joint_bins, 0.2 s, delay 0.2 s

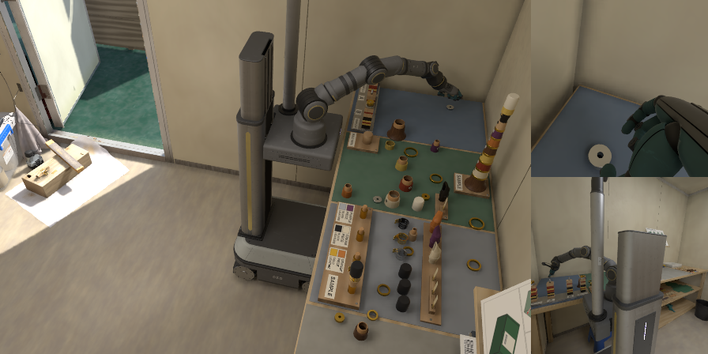R joints -29 58 17 56 -52 32 92, 608 398 59, 10 44 -89, 97 -23 -1, 25, tips 13 13 91, 13 66 92, 5 37 62. Torso joints 459. Base. Camera 268 -1530 1318, -18 69 -70, 97 25 1

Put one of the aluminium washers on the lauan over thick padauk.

128 128 128 128 128 128 128 81 128 128 128 128 128 128 128 128 128 128 128 128 128
